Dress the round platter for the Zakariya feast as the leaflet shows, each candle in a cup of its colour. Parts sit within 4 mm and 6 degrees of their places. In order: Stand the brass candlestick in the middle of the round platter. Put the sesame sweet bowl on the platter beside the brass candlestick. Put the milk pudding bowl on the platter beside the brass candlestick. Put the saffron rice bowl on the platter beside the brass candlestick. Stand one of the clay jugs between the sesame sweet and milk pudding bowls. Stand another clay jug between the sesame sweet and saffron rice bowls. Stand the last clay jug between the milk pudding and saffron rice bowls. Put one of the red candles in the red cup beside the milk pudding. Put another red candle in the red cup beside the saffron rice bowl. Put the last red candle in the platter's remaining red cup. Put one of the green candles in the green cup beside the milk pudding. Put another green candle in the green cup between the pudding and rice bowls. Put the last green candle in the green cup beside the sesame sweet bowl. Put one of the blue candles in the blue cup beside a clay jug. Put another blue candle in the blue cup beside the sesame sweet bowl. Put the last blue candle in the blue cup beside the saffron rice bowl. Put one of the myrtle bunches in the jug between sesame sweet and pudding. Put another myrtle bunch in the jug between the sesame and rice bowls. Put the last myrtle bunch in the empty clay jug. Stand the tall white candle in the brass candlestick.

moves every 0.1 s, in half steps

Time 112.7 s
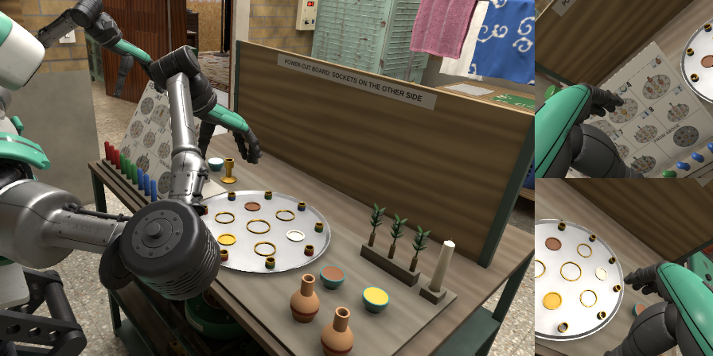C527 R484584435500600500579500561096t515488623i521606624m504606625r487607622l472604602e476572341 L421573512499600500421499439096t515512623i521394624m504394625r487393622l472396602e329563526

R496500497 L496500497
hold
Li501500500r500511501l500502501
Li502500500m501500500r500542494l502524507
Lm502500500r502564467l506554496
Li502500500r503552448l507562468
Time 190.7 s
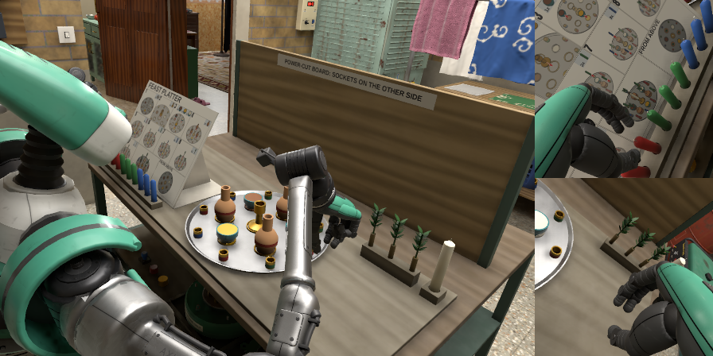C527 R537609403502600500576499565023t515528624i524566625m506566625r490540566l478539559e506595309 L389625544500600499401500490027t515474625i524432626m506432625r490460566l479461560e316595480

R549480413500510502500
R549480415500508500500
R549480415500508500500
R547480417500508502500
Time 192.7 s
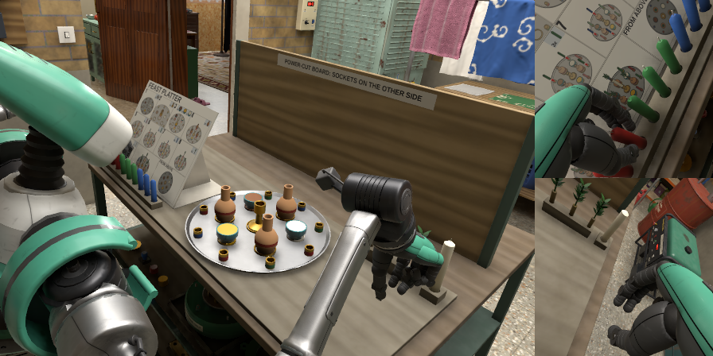C527 R556603369500600500583500556023t515528624i524566625m506566625r490540566l478539559e494598296 L389638544500600499401500490015t515468625i524438626m506438625r490460566l479461560e315595478

L500512500t500495500i500506500m500505500e500500500
Lt500495500i500506500m500505500e500500500
Lt500497499i500502499m500501499
Lt501491497i499505498m500503498r500500499l500500499
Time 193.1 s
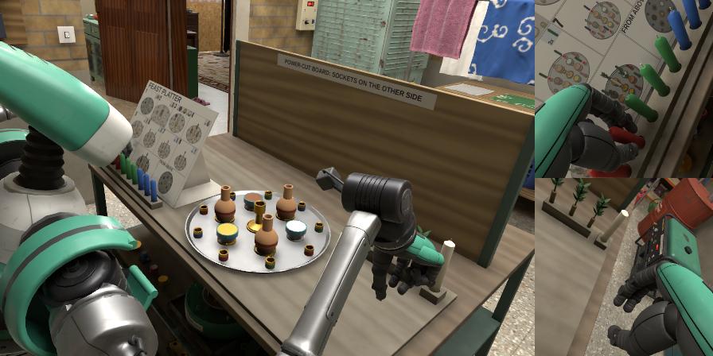C527 R556602369500600500583500556023t515528624i524566625m506566625r490540566l478539559e494598296 L389639544500600499401500490009t515466625i524443626m506441626r490460566l479461560e315595478

R500500500 L500498500t502484494i498507497m499506497r500500497l500500497
L500484500t502481493i498509496m499508496l501500497
L500466500t502483494r500500497
L502444498t502483494i498511496r500500497l501499497
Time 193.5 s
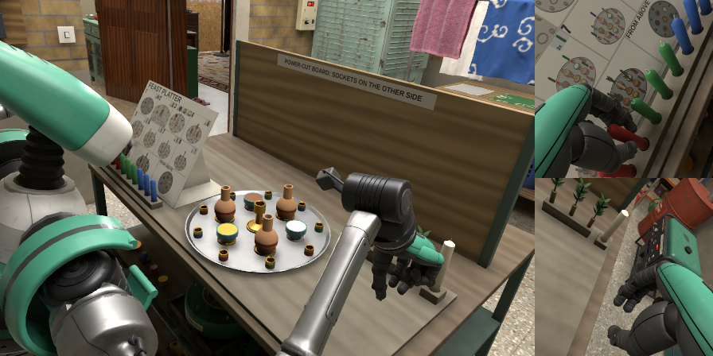C527 R556603369500600500583500556023t515528624i524566625m506566625r490540566l478539559e494598296 L389636544500600499401500489006t515464624i525442625m506442625r490460563l479461557e315595478

L503430496m500507497r500500497
L507422493500498502500r500500497
L512418488r500500497l500500498
L519422481
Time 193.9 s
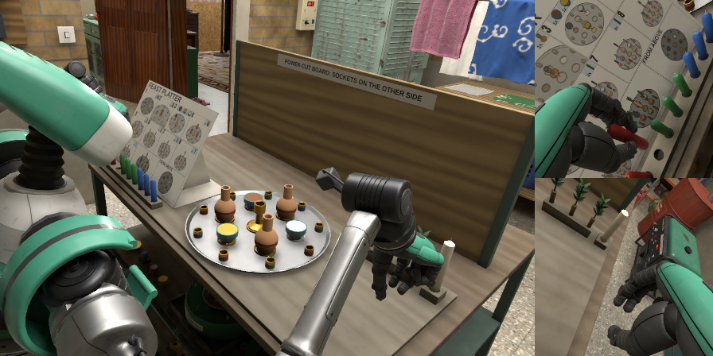C527 R556603369500600500583500556023t515528624i524566625m506566625r490540566l478539559e494598296 L391617542499600499401499489006t515464624i525443626m506442625r490460559l479460554e317595481

L524430476500498500500i497510496r500499497l500500498
L532440469
L537450464
L542462456t503483494r499499499l500499499
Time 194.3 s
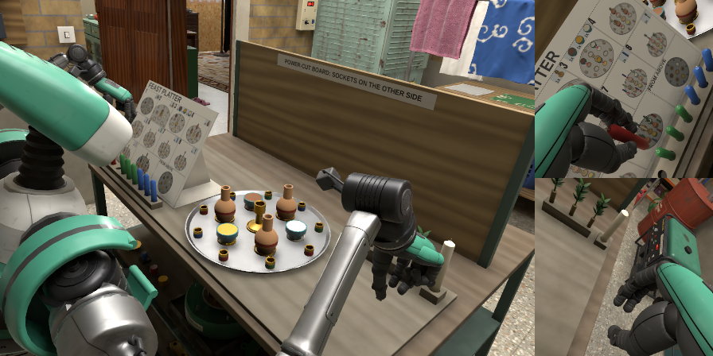C527 R556603369500600500583500556023t515528624i524566625m506566625r490540566l478539559e494598296 L398605535499600500401499488006t514464624i525443625m506442625r491459557l479460552e320595484

L547472451500498500500
L552484446
L557492441i497511496r500499499l500499499
L566502434498498500500
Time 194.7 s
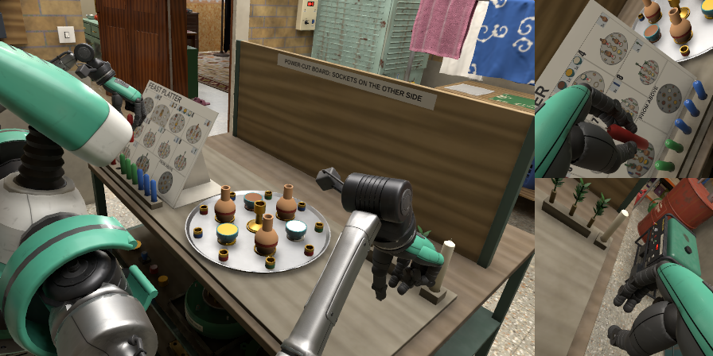C527 R556603369500600500583500556023t515528624i524566625m506566625r490540566l478539559e494598296 L410602522499600500401499487006t515464624i524443626m506442625r490458556l478458551e322594486

L573506429
L577510428500496498500
L581510430500496498500
L582512435
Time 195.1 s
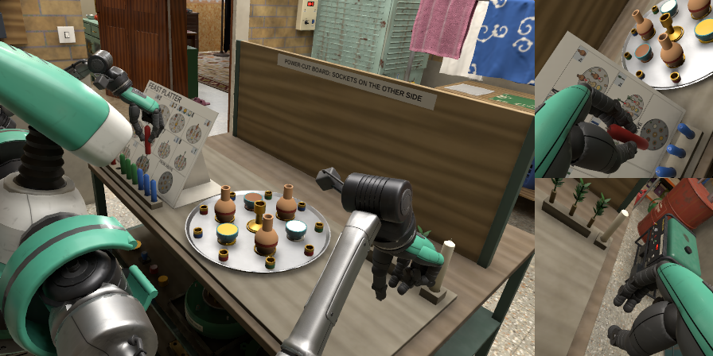C527 R556602369500600500583500556023t515528624i524566625m506566625r490540566l478539559e494598296 L426605507499600499401499484006t515464624i524442626m506442625r490458556l478458551e328595492

L586512437500498500500e565506549
L587510440500496500500e577500549
L589510442500496498500e586500545
L591512444500496498500e595500540
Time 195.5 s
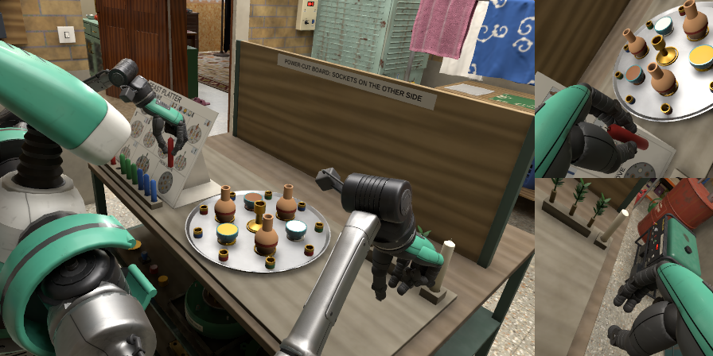C527 R556603369500600500583500556023t515528624i524566625m506566625r490540566l478539559e494597296 L445607494499600500402499482006t515464624i524442626m506442625r490458556l478458551e345596503

L592510447500496500500
L594508449500496500500
L593512451500496498500
L593512453
